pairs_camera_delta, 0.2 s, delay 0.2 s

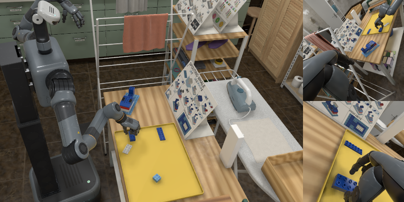R -113 182 1677, -7 73 68, 100 5 6, 25, tips 16 18 123, 26 75 125, 6 44 75, -13 40 66. L -499 -487 1831, -7 73 68, -92 -30 24, 96, tips 17 13 122, 29 -106 123, 6 -107 125, -18 -107 121. Base. Camera 2129, 7 -73 -68

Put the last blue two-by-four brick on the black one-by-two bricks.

R: position x=-2 y=+15 z=+14 rotation rx=+0.1 ry=-0.1 rz=+0.0 grip=-10 thumb thumb_x=+0 thumb_y=+6 thumb_z=+0 index index_x=-1 index_y=-10 index_z=+0 middle middle_x=+0 middle_y=-1 middle_z=+0 ring ring_x=+0 ring_y=+0 ring_z=-1 | L: position x=+0 y=+0 z=+0 | base forward=+0 left=+0 turn_left=+0.0
